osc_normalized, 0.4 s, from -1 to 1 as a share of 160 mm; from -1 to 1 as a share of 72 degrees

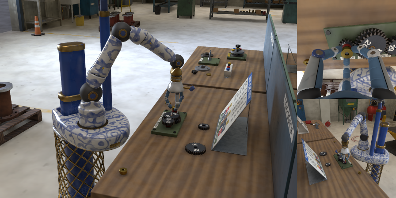R 223 414 935, 0 0 -100, 8 -100 0, 29, tips 0 -21 146, 20 12 146, -20 12 147. Base. Camera 1531 -663 1648, -77 53 -37, 56 83 1

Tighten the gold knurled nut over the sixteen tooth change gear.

[0.000, 0.002, 0.003, 0.001, 0.002, 0.383, 0.50, 0.000, -0.021, 0.002, 0.026, 0.016, 0.005, -0.023, 0.011, 0.003, 0.000, 0.000, 0.000]
